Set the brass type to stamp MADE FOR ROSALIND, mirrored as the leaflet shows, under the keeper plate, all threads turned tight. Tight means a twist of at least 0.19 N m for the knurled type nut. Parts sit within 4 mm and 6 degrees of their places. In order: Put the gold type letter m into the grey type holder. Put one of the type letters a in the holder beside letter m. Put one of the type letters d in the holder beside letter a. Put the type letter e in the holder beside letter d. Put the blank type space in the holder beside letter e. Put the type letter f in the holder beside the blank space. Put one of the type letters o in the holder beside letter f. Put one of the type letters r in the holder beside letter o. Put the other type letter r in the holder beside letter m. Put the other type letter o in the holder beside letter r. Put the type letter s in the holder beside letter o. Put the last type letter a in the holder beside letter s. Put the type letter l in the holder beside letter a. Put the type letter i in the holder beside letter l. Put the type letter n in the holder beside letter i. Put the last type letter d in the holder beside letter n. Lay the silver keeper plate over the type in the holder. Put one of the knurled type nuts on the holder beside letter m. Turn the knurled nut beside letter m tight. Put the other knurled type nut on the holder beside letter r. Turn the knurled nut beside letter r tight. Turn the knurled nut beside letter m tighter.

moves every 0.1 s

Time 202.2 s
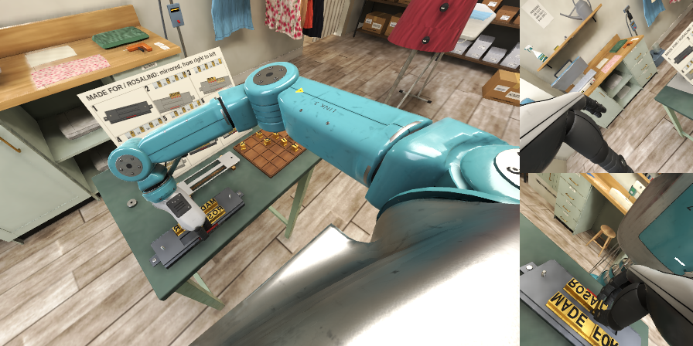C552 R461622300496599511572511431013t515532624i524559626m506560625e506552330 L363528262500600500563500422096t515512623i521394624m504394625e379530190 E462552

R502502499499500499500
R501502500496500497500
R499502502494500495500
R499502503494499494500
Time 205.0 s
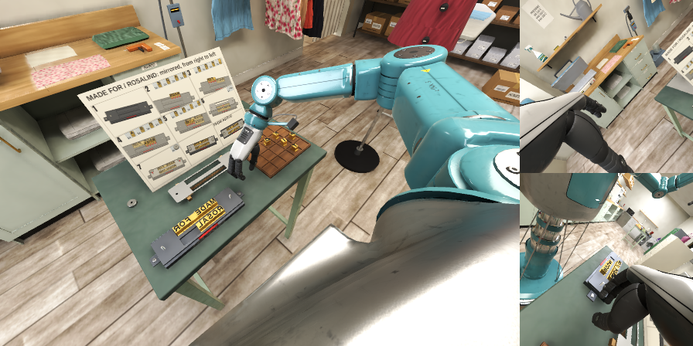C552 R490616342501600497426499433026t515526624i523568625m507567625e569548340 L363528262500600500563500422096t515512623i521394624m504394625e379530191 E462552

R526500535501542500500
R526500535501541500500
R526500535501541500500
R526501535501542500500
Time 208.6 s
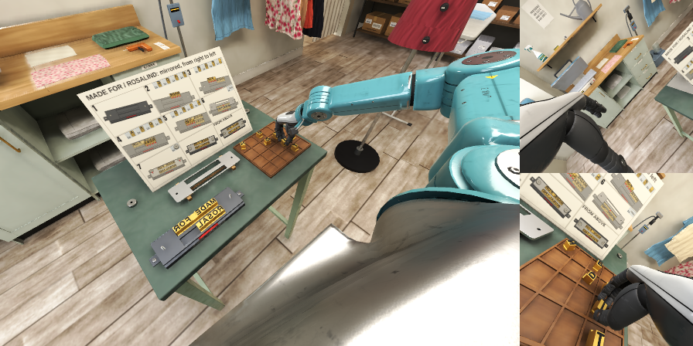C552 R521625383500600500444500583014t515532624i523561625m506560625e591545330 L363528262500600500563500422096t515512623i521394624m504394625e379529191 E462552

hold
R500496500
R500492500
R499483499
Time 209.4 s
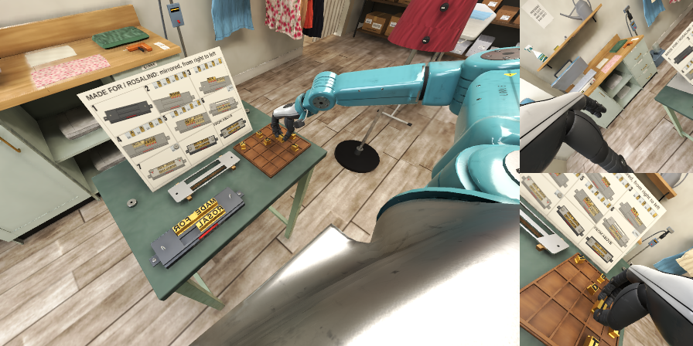C552 R516616377501600499427501568014t515532624i523561625m506560625e594544328 L363528262500600500563500422096t515512623i521394624m504394625e379529191 E462552

R474498466499461499500
R471500463499458499500
R471501462499457498500e483499512
R471501462499457498500e477499515
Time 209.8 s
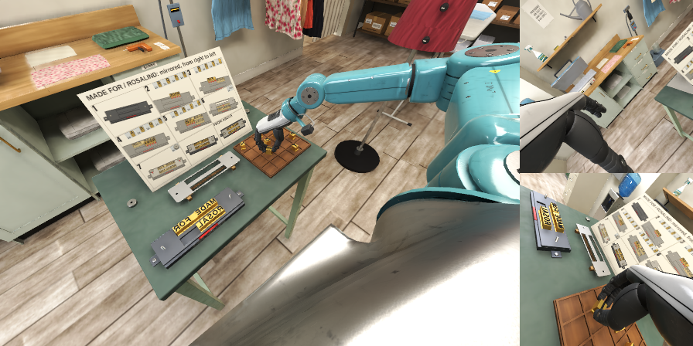C552 R504616361504600500401504512014t515532624i523561625m506560625e589544331 L363528262500600500562500422096t515512623i521394624m504394625e379530191 E462552

R471500462499457498500t499509498m500494498e474499516
R471501461499457498500
R471500461500457498500
R471500462500457499500
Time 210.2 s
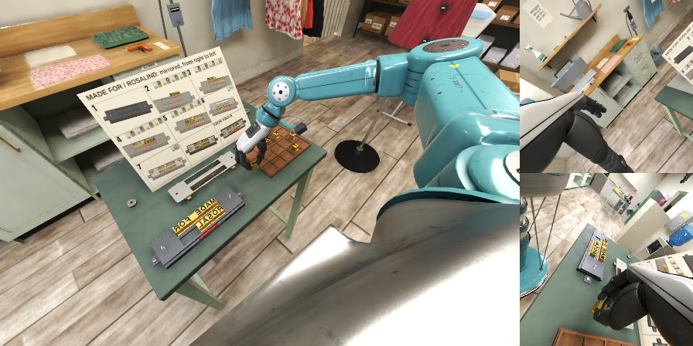C552 R492616345506600503413506451014t515532624i523561625m506560625e576544338 L363528262500600500563500422096t515512623i521394624m504394625e379529191 E462552

R471500462501457499500
R471500461501458499500e452503512
R472500461501458498500e448502509
R472500462501458499500e444502506
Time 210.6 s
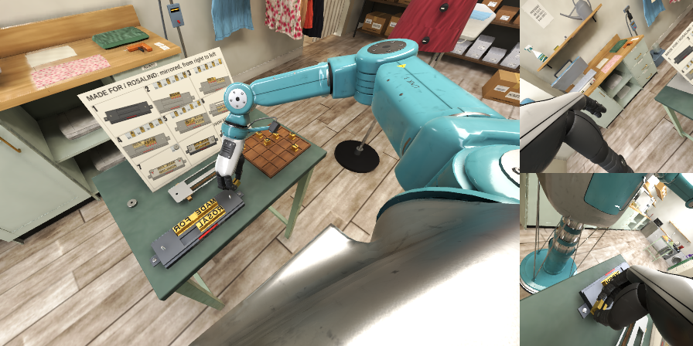C552 R480616328504600508460509409014t515532624i523561625m506560625e555546343 L363528262500600500563500422096t515512623i521394624m504394625e379530191 E462552

R472501462502457499500e442503501
R472500463502458500500e441502496
R472499462501458500500e441501491
R473500462502458500500e441502486
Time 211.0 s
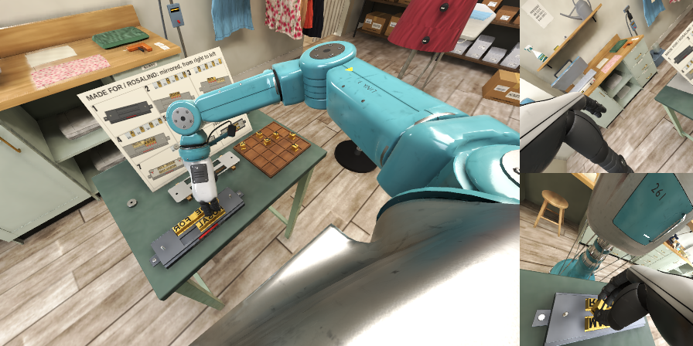C552 R468616311498599511523511403014t515532624i523561625m506560625e530547341 L363528262500600500563500422096t515512623i521394624m504394625e379529191 E462552

R473500463502459501500e443500481
R476500467501464501500
R480500473501470501500
R488501483501481501500
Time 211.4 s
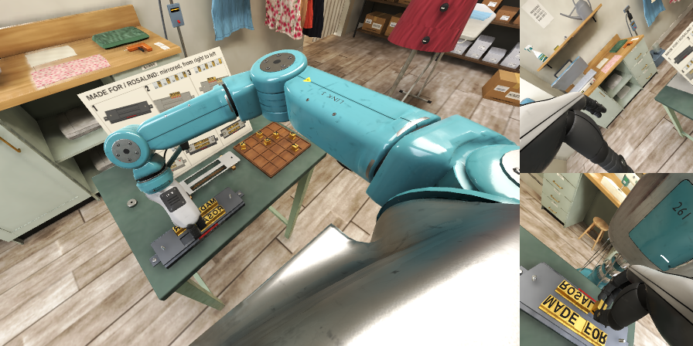C552 R458616298491599510567513427014t515532624i523561625m506560625e509548332 L363528262500600500563500422096t515512623i521394624m504394625e379529191 E462552

R495501492501491500500
R499502498
R500502500
R500502500
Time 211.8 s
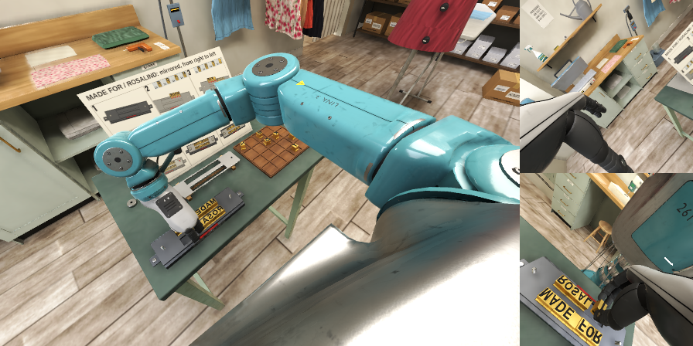C552 R458617297491599510570514430014t515532624i523561625m506560625e505548330 L363528262500600500563500422096t515512623i521394624m504394625e379529191 E462552

R500502500
hold
hold
hold
R501503501499497503500
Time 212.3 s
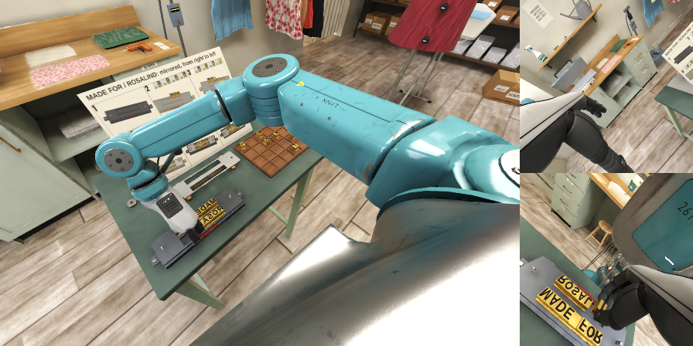C552 R458617297491599510570514430014t515532624i523561625m506560625e505549330 L363528262500600500563500422096t515512623i521394624m504394625e379529191 E462552

R502506501498494505500
R502508501498495504500
R500508500t500510497i500497499m500493497
R500508500500500500500
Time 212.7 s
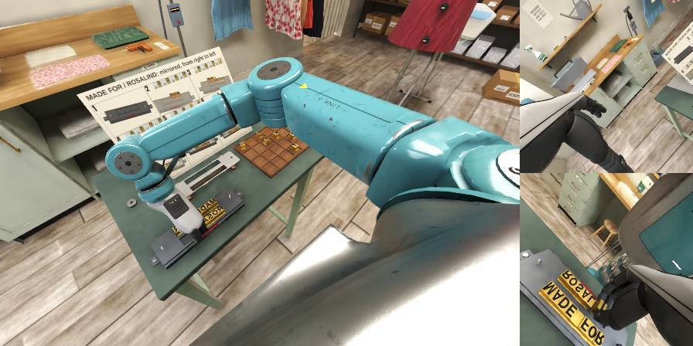C552 R458620297485599507573516434014t515532624i523561625m506560625e507551331 L363528262500600500563500422096t515512623i521394624m504394625e379529190 E462552

R500507500
R502504500
R502501499
R501501500497500497500
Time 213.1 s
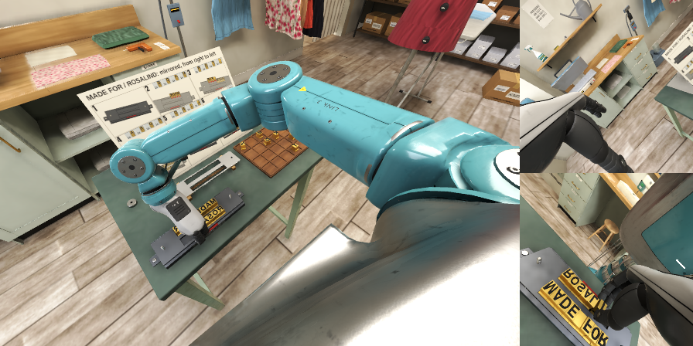C552 R459622297485599507573516434014t515532624i524561625m507560625e508552331 L363528262500600500563500422096t515512623i521394624m504394625e379529191 E462552

R500502503494500494500
R499503504493500493500
R498502503494500494500e492503494
R499501502
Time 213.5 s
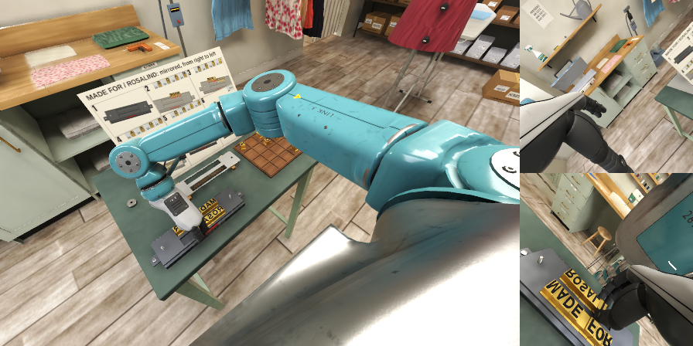C552 R459623298495600498574503433014t515532624i524561625m507560625e505554329 L363528262500600500563500422096t515512623i521394624m504394625e379529191 E462552

hold
R500500501500500500500
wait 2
Rt500507498i500498499m499494497
Rt500502499i500499500m500498499
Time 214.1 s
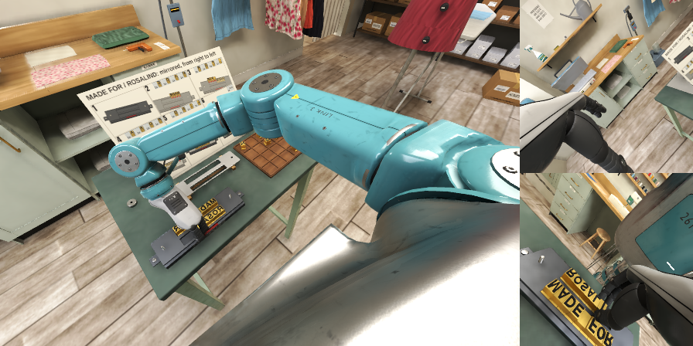C552 R458623298495600497574502433014t515532624i524561625m506560625e504554328 L363528262500600500563500422096t515512623i521394624m504394625e379529191 E462552

Rt500499500i500501500m500501500
R500499500t500499500i500501500m500501500
R500496500t500498500i500502500m500502500
R500491501t500499500i499500500m500499500
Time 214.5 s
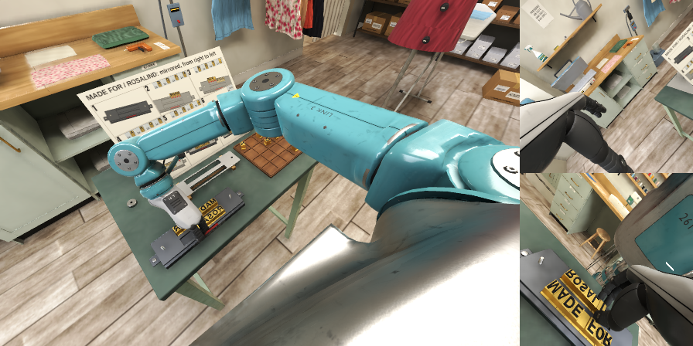C552 R459622298495600497574502433018t515530624i524563625m507562626e505554328 L363528262500600500563500422096t515512623i521394624m504394625e379529191 E462552

R501484502500503500500t500496500i500503500m500503500
R502480505500507500500i500503500m500506500
R504486513500518500500i500503500
R507494521500529499500i500502500e528496516
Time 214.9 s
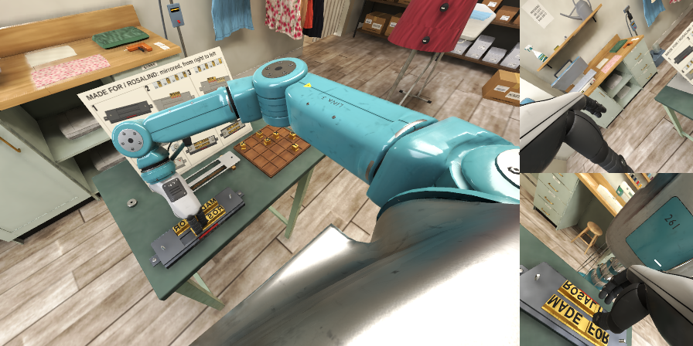C552 R460616302495600499560502420025t514526624i524566625m507567626e509551332 L363528262500600500563500422096t515512623i521394624m504394625e379529191 E462552

R510499527499537499500t501500500e538497519
R510500530500541500500e544499518
R511501531500543500500e547500516
R511500531499543499500e547499512
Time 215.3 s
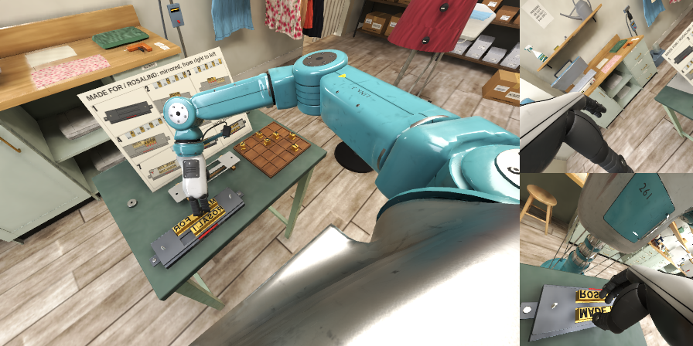C552 R464616315496600502502502400026t515527624i524567625m507568626e527550340 L363528262500600500562500422096t515512623i521394624m504394625e379530190 E462552

R511500532499543499500e546497509
R510500532500543500500e545495506
R511501531500543500500e544496503
R511500531499543500500e540493501
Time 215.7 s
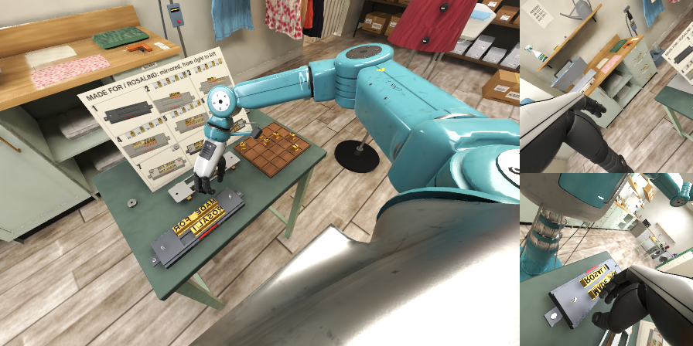C552 R468616329498600503441501419026t515527624i524567625m507568626e547548343 L363528262500600500562500422096t515512623i521394624m504394625e379530190 E462552

R511500531499543500500
R510500531500542500500
R510500531500542500500
R511500531499543500500e522487496
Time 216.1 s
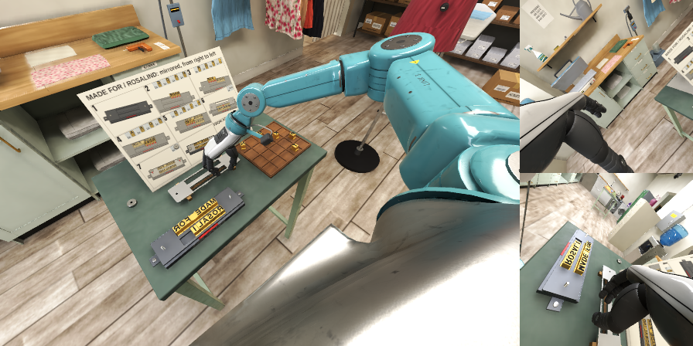C552 R473616343500600503404501471026t515527624i524567625m507568626e561544342 L363528262500600500562500422096t515512623i521394624m504394625e379529191 E462552

R511500531499543500500e515486497
R510500530499542500500e513496497
R510501530499542501500e511506497
R510500532500543501500
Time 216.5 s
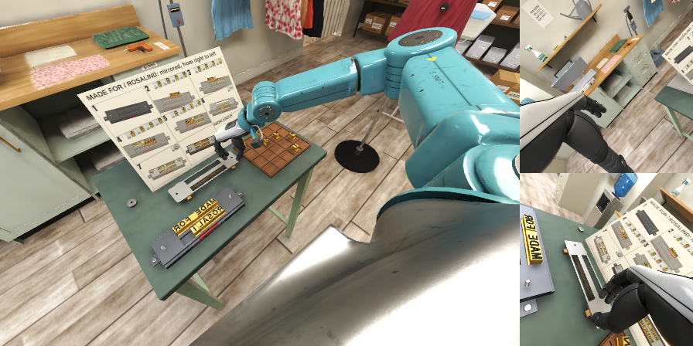C552 R477616356501600501406501533026t515527624i524567625m507568626e567542341 L363528262500600500563500422096t515512623i521394624m504394625e379530190 E462552

R510500532500544500500
R510500532500544500500
R510500532501544500500
R511500532501543500500
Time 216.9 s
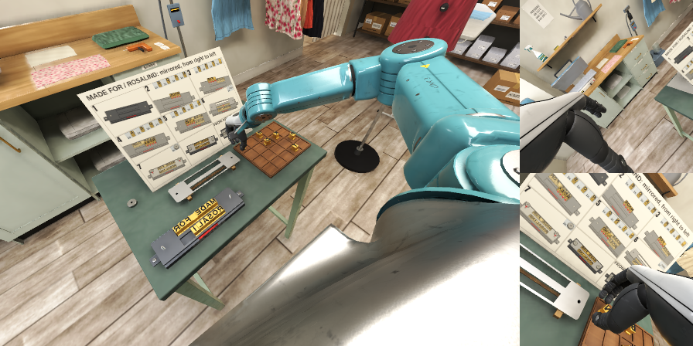C552 R481616370500600500445500583026t515527624i524567625m507568626e566546341 L363528262500600500563500422096t515512623i521394624m504394625e379530191 E462552

R510501528500539500500e482503504
R508501523500533500500e481501504
R505501515501522500500
R502501507500510500500
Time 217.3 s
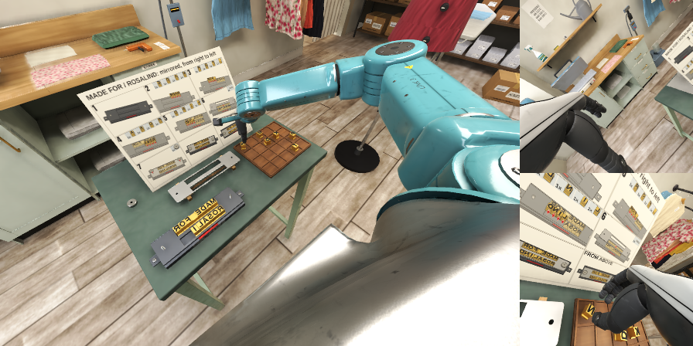C552 R484616379499600500482500598026t515527624i524567625m507568626e559547342 L363528262500600500563500422096t515512623i521394624m504394625e379529191 E462552

R501502502500503499500
R500503500
R500503500
R500502500500500500500
